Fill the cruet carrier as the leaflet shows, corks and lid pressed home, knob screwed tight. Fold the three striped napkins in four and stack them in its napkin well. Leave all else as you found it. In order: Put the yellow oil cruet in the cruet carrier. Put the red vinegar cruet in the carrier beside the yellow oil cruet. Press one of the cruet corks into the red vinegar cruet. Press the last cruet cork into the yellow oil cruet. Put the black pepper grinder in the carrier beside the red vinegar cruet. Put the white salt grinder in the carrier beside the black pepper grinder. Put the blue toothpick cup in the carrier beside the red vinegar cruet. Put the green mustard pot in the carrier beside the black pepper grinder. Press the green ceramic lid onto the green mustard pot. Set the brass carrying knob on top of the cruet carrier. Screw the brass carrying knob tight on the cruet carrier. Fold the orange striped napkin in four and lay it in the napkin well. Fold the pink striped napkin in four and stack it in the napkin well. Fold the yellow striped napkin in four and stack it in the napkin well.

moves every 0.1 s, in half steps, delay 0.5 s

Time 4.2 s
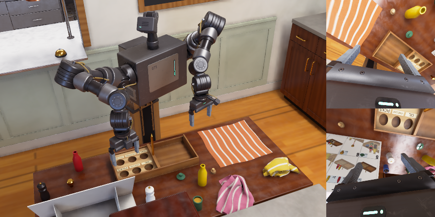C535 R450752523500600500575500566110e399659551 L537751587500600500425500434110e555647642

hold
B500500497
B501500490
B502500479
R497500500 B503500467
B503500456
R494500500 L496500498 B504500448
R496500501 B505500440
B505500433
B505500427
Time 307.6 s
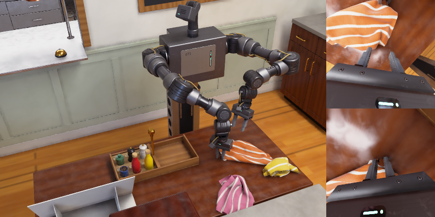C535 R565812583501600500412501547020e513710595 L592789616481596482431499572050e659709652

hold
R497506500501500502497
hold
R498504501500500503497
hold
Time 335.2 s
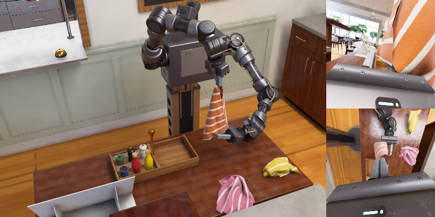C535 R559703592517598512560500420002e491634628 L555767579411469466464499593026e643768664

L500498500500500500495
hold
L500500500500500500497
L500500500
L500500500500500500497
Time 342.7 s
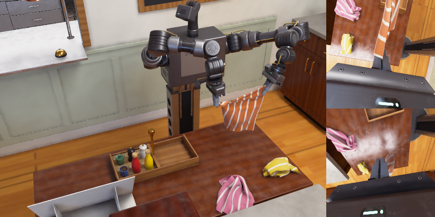C535 R556732591508600503467499594002e491653608 L617731613456588485467499594002e675677680

hold
hold
hold
R498502501498498501500
R497504500497494505500
R497506500492488509500
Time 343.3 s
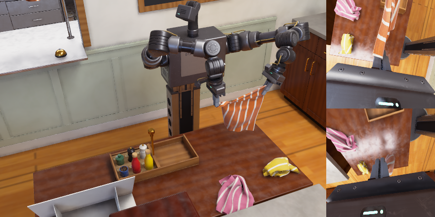C535 R557731591508600503467499594002e491653608 L617731613456588485467499594002e675677680

R500508500489484515500
R500510503487482516500
R498512501486480517500
R497512500486480517500
R497512500486480517500
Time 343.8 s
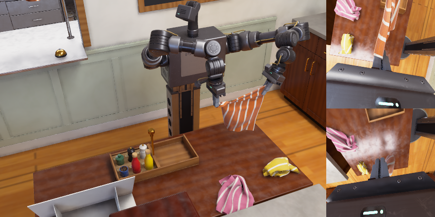C535 R556732591505600502463500593002e493653609 L617731613456588485467499594002e675677680

R497510500486480517500
R497510500486478517500
R497510500487478519500
R500510500487480519500
R500510500486480517500
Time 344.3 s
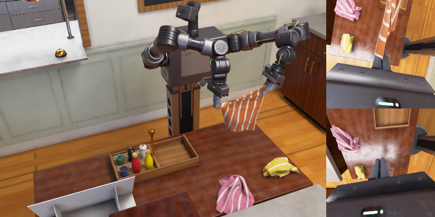C535 R556735591492599490448504585002e503650614 L617731613456588485467499594002e675677680

R499510498486480517500
R497510500486478517500e536494530
R497510500487480519500
R499510498486480517500
R500508500487480516500
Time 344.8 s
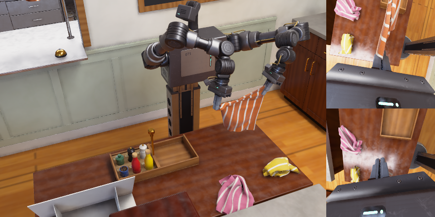C535 R556737591480595477434504575002e512649619 L617731613456588485467499594002e675677680

R500506500492484512500
R500504500494490508500
R499502498 L500498500
hold
hold
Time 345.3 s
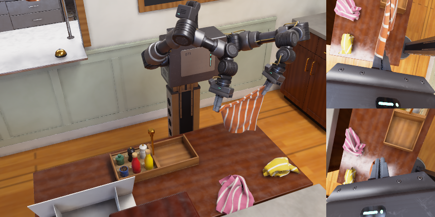C535 R556740591472589463422501562002e521649626 L617731613456588485467499594002e675677680

hold
hold
hold
hold
hold
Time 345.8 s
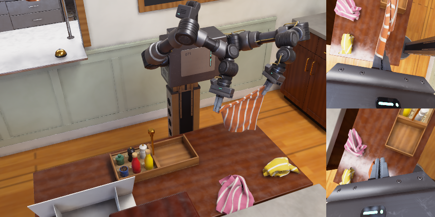C535 R556740591471587459419500558002e523649627 L617731613456588485467499594002e675677680

hold
R498498501502502499500
R498496501505506496500
R500494503508512491500 L500500503
R498492504512518487500 L498500504
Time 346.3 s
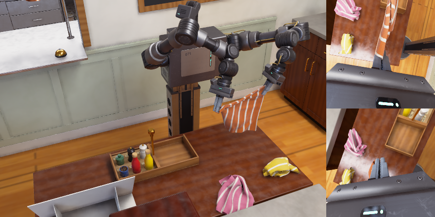C535 R556740591471587460419500559002e523649627 L617731613456588485467499594002e675677680

R498488504514522483500
R498486504516524481500 L497498503
R501486504516524481500 L498498504
R501486504516524481500 L497498505
R502486506516522481500 L498500504
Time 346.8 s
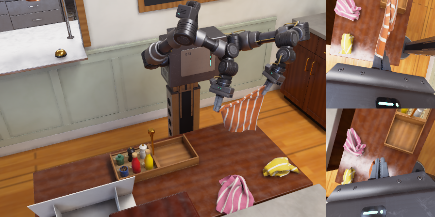C535 R556739591473590466423501564002e520649625 L617731613456588485467499594002e675677680

R502486506517522480500 L498500504
R501486504517524480500 L498500504
R501486504516524481500
R501486504514524483500 L498500504
R502486506514520483500 L498500504
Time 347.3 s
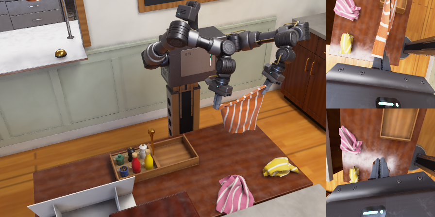C535 R556736593482597482438503578002e510649619 L617731614456588485467499594002e676677680

R503488503512516487500
R501492502508510491500
R500496500505506496500 L498498501
hold
hold
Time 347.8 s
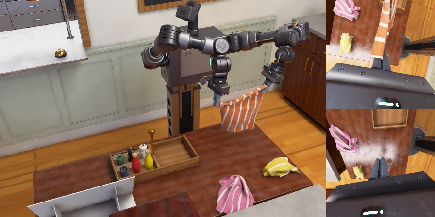C535 R557733594496600496454501589002e500651612 L617731615456588485467499594002e676678681

hold
L500500500
hold
hold
hold
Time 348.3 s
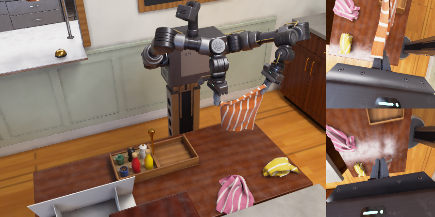C535 R557731594500600501458499591002e497651611 L617731615455588485467499594002e676678681

hold
hold
hold
hold
R487500532e481490503 L489500533
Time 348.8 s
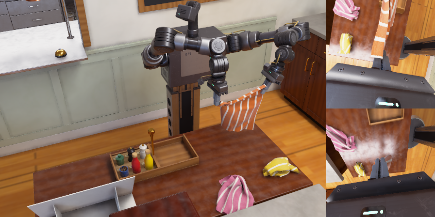C535 R557731594500600500458499591002e497651611 L617731615455588485467499594002e676678681

R478500561e467486502 L480500559
R478498558 L480498557
R493498519 L493500519
R522514439 L520512441
R549532366 L548530368e458500423
R557538341 L557538341e442484413
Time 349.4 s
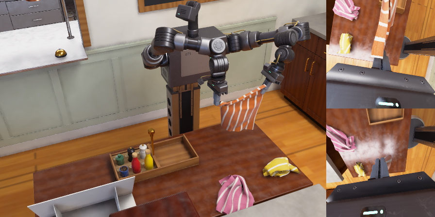C535 R556732596499600500458499591002e494650611 L616731618456588485467499594002e678678684

R539526391 L541528391e455480444
R507506478 L510508478
R472494579e447480493 L472492579
R447490645e410468490 L447490645
R446492643e418474493 L449492643
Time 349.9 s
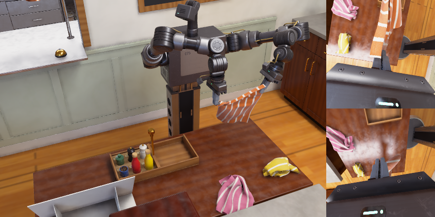C535 R559734588499600501458499591002e504656610 L619734609455588486467498594002e672678674

R466498581 L471500583
R495504510 L496504508
R516506455 L515506456
R522504445 L519504445
R513500466 L513500466
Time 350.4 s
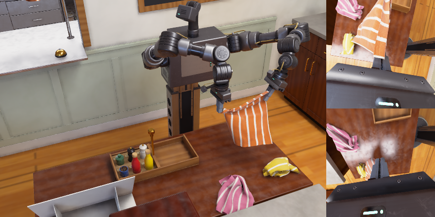C535 R557736595500600499458501591002e495653609 L616736616456588484466500594002e678679684

hold
R498496504
hold
hold
hold
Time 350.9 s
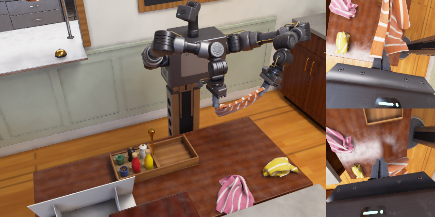C535 R557737594499600501458499591002e497654609 L617736615455588486467498594002e677679681

hold
hold
hold
hold
hold
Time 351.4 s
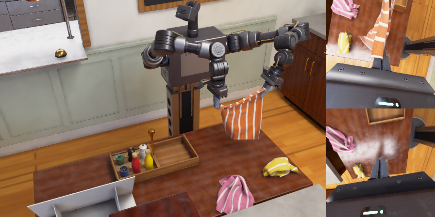C535 R557736594500600500458499591002e497654609 L617736615456588485467499594002e677679682

hold
hold
hold
hold
hold
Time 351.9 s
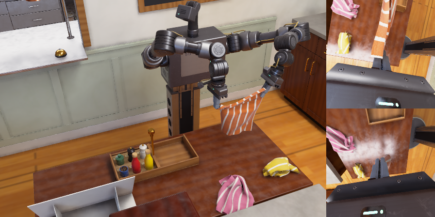C535 R557736594500600500458499591002e497654609 L617736615456588485467499594002e677679681

hold
hold
hold
hold
hold
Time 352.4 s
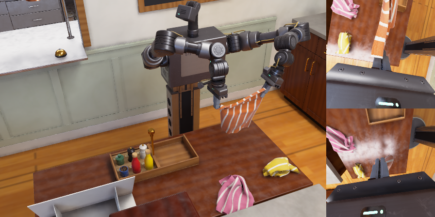C535 R557736594500600500458499591002e497654609 L617736615455588485467499594002e677679681

hold
hold
hold
hold
hold
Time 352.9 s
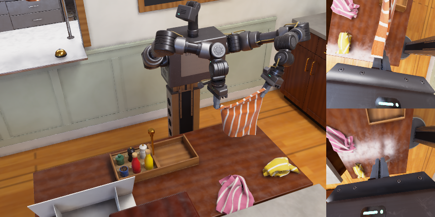C535 R557736594500600500458499591002e497654609 L617736615455588485467499594002e677679681

hold
hold
hold
hold
hold
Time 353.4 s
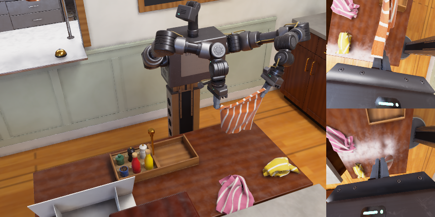C535 R557736594500600500458499591002e497654609 L617736615455588485467499594002e677679681

hold
hold
hold
hold
hold
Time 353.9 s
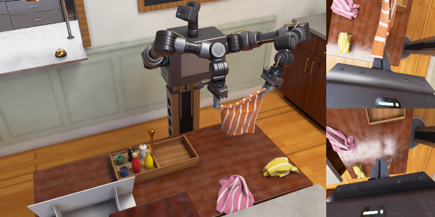C535 R557736594500600500458499591002e497654609 L617736615455588485467499594002e677679681

hold
hold
hold
hold
hold
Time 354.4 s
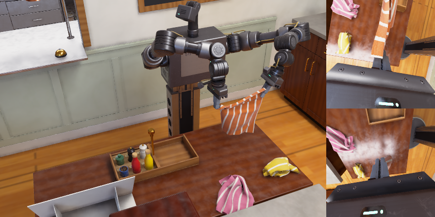C535 R557736594500600500458499591002e497654609 L617736615455588485467499594002e677679681

hold
hold
hold
hold
hold
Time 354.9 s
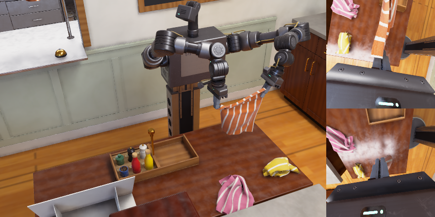C535 R557736594500600500458499591002e497654609 L617736615455588485467499594002e677679681

hold
hold
hold
hold
hold
hold
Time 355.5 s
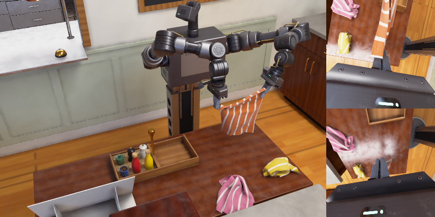C535 R557736594500600500458499591002e497654609 L617736615455588485467499594002e677679681

hold
R500500500500486500500
R500500500500468500500
R498500501500444500500
R498500501500428500500e500484513
R500498500500420500500
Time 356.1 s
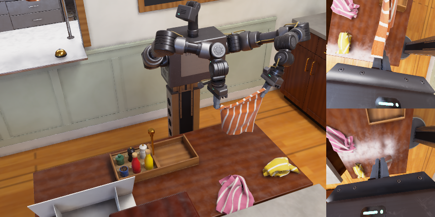C535 R557736594500600500458499591002e497654609 L617736615455588485467499594002e677679681

R500498500500416500500
R500500500500416500500
R498500501500416500500
R500500500500416500500e503482516
R500500500500416500500
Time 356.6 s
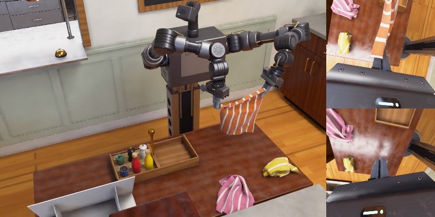C535 R557736594499600500423499564002e498652611 L617736615455588485467499594002e677679681

R500498500500416500500
R498500501500416500500
R498500501500416500500
R500500500502416499500e503484519
R500498500502416499500
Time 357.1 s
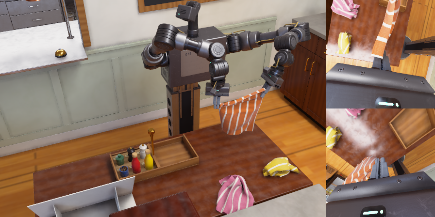C535 R557737594499600500400499499002e499648614 L617736615455588485467499594002e677679681

R500498500500416500500
R500498500500416500500e500496503
R500500500500416500500
R499502498500416500500e497502497
R496502498500416500500e499500498
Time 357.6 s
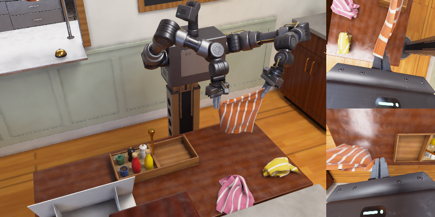C535 R557737594500600500424500435002e500645618 L617736615455588485467499594002e677679681

R496500501498416501500
R496500501498416501500e499502498
R494500500498416501500
R495502497500416503500e499504496
R493502495500416503500
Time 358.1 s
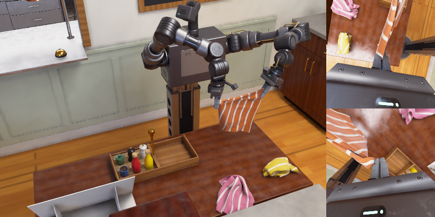C535 R558736594500600500483500401003e500644619 L616736615456588485467499594002e677679681

R493502498500416503500e503500500
R493502498500416503500e499502498
R494500500498414501500
R493502498498416501500
R492502496497416503500
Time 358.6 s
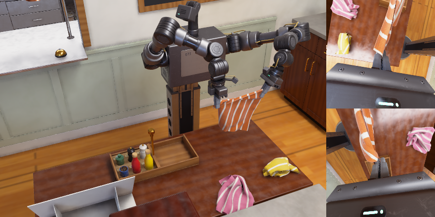C535 R558736594501600500550499413002e499644618 L616736615455588485467499594002e676679681

R490502498498416504500
R490500498498418504500
R489502499498430504500
R489502496498448504500
R486502496498470504500
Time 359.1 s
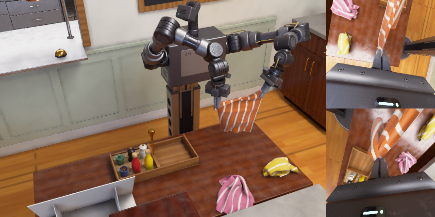C535 R558736594502600500594498465002e500643620 L616736615455588485467499594002e677679681

hold
hold
R488502495500500506500
hold
hold
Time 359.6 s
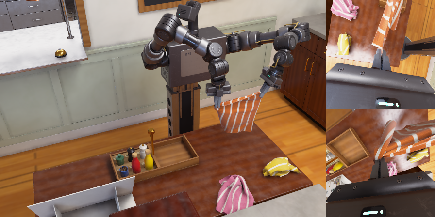C535 R559736594503600500599497515002e501641622 L615736615455588485467499595002e676679681

hold
hold
hold
R486502496498506504500
R487502498498512504500
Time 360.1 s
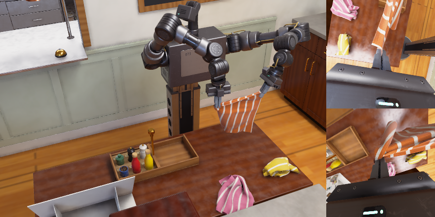C535 R559736594502600500599498517002e501641622 L615736615455588485467499595002e677679681

R489500499500526506500 L511498504
R490498498500536506500
R493496498500544506500 L511496504
R493496498500544506500 L510496502
R494494500500546506500
R496494501501546504500 L507496502
R497494500501546504500
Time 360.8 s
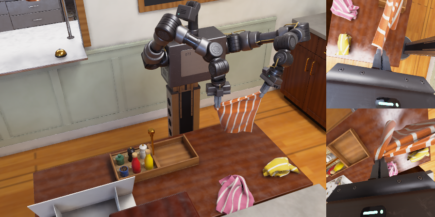C535 R559736595502600500600498503002e501642622 L615736615455588485467499594002e677679681

R498496501500546503500 L504496502
R498496501500546503500
R501494502500546503500 L503496500
R501492502500546503500 L501496502
R504492502500546503500 L501496502
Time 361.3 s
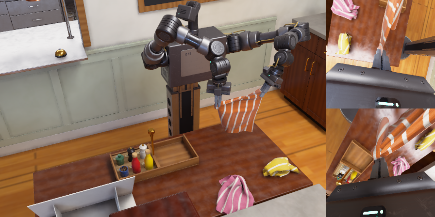C535 R559734595500600501594500467002e502643621 L616735615455588485467499594002e677678681

R504494502500544500500 L501496502
R505494503500544500500 L500496500
R504494502500544500500 L499496498
R504492502500544500500 L497496500
R505492503500544500500 L499494498
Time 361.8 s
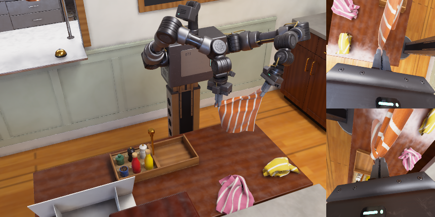C535 R560733595498600501576502435002e502644620 L616735615455588485467499594002e676678681

R505492503500544500500
R508494504500544500500 L497496500
R507494502500542500500 L498496501
R508494504500542500500 L497496500
R508492504500544500500 L499496498
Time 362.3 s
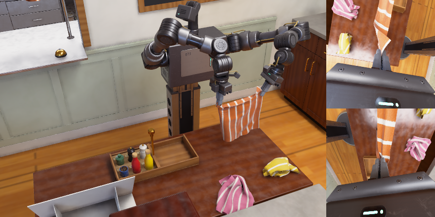C535 R561731596499600502548502412002e502645618 L616734615455588485467499594002e676677681

R510492505500544500500 L497496500
R511492504500544500500 L497494500
R511492504500544500500 L497494500
R512492505500544500500 L496496498
R512492505500542500500 L496496498
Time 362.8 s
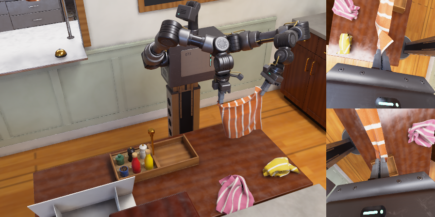C535 R563730596500600502514502401002e503647617 L616733615455588485467499594002e676677681

R514492504500542500500 L496496498
R514492504500542500500 L496496498
R514492507500544500500 L494496500
R514492507500544500500 L494496500
R512492505500542500500
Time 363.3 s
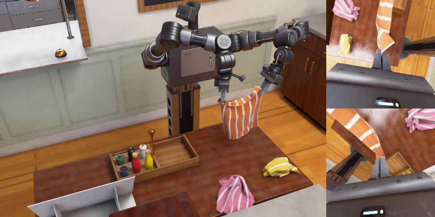C535 R566728597501600502478502403002e505648616 L615732615456588485467499594002e675676681

R514492504500538500500e513494512 L497496500
R512494505500536500500e513488518 L497496500
R514494507500534500500 L496496498
R514492507500534500500
R512492505500534500500 L496496498
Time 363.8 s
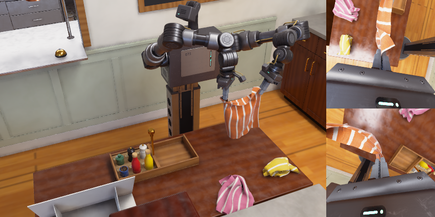C535 R569726598501600502445502416002e507650616 L614731614456588485467499594002e675676680

R511494504500534500500e512498508 L496498498
R514496504500534500500e513494512 L496498498
R515494505500534500500 L496498501
R514494507500534500500 L496496501
R512494505500532500500
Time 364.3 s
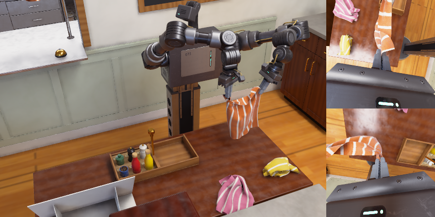C535 R572724600502600502423502436002e510649619 L613730614455588485467499594002e674675680

R510496502500526500500
R507498502500518500500e506496508 L499500498
hold
hold
hold
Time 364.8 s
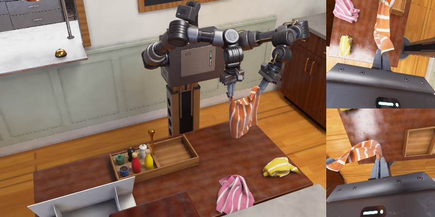C535 R576723601502600501409502459002e513649621 L613730614455588485467499594002e674675679

hold
hold
hold
hold
hold
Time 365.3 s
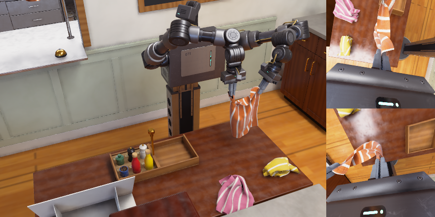C535 R577723601502600501406502467002e514648622 L613730614455588485467499594002e674675679

hold
hold
hold
hold
hold
hold
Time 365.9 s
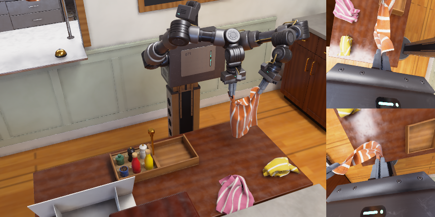C535 R577723601502600501406502467002e514648622 L613730614455588485467499594002e674675679

R500500500500490500500
R500500500500476500500
R500498500499460498500
R500498500499448498500
R500498500499442498500
R498500501499440498500
R498500501499440498500
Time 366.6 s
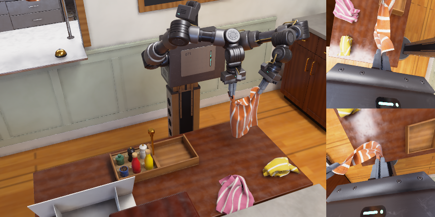C535 R577723601502600501407502463002e514648622 L612730614455588485467499594002e674675679

R499500498497440500500
R500498500497440500500
R500500500499440498500
R501500502500440500500
R500500500500440500500
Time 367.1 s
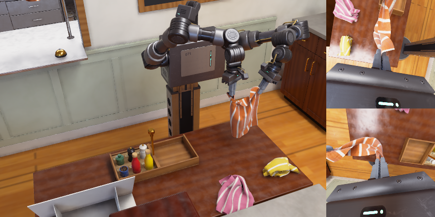C535 R577723601502600501432502427002e513646624 L613730614455588485467499594002e674675679

R500500500499440498500
R498500501499440498500
R498498501499440498500
R498498501499440498500
R500500500499440498500
